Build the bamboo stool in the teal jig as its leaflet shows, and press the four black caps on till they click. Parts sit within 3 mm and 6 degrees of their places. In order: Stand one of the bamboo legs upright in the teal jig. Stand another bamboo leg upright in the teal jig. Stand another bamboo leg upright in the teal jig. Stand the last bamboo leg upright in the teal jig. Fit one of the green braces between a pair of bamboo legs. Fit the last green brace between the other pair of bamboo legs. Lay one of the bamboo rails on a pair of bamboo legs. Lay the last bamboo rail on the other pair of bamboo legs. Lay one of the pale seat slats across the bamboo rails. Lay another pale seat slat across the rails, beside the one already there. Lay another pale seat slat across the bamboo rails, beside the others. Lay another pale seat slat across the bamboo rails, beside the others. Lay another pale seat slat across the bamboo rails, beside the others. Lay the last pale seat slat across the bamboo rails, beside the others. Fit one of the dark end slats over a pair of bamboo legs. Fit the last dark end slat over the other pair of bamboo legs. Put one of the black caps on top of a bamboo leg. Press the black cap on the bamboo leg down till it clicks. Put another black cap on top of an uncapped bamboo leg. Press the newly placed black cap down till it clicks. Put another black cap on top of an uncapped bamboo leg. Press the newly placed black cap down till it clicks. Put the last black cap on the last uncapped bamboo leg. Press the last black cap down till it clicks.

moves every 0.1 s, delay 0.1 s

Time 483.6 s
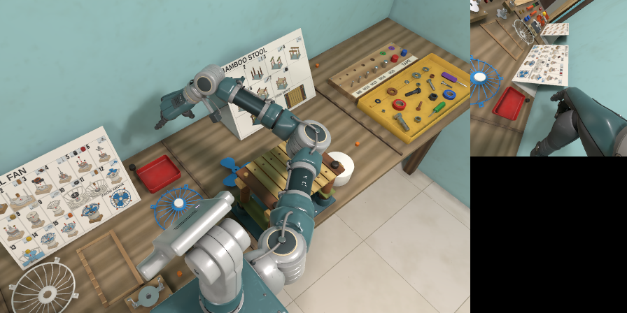C553 R451725455484592535409500460072t515488623i516605624m507543574r490541565l479539559e550699411

B522548500
B520544500
B517539500
B515533500
B512527500
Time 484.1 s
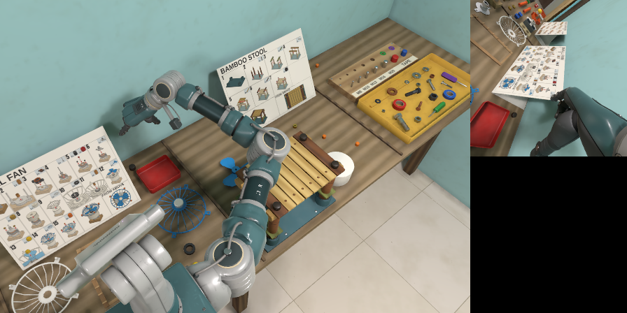C553 R426726449484592535409500460072t515488623i516605624m507543574r490541565l479539559e523699404

B509521500
B507515500
B504509500
hold
hold
